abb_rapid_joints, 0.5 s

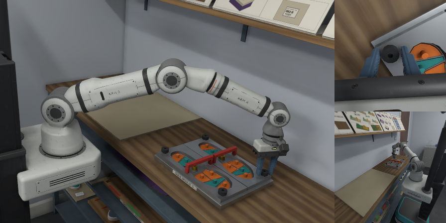R joints 42 62 48 0 70 71, 607 -485 54, 0 0 -100, -93 38 0, 37. Torso joints 508. Base. Camera -404 -1141 763, 58 71 -41, 79 -60 9
MoveAbsJ [41.6,62.1,48.4,0.1,69.6,70.5], vmax, fine, tool0;
g_MoveTo 36.9;
Set_torso [507.7];
Set_base [0.0,0.0,0.0];

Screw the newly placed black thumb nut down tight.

MoveAbsJ [41.5,62.2,48.3,0.0,69.6,0.9], vmax, fine, tool0;
Set_base [0.3,0.0,0.0];
